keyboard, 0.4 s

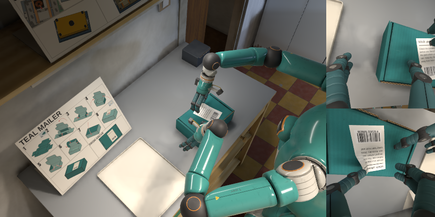R 154 1051 809, -14 97 -21, -51 -25 -82, 61, tips 0 -40 139, 12 39 140, -12 38 140. L 121 1090 677, -28 86 42, 63 -17 76, 126, tips 0 71 147, 12 -73 147, -12 -73 147. Base. Camera 2008, -1 80 60, 100 1 0

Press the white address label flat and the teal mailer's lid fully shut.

R> a1 f1 s2 i2 l1 L> d4 f14 s2 thumb 0 1 0
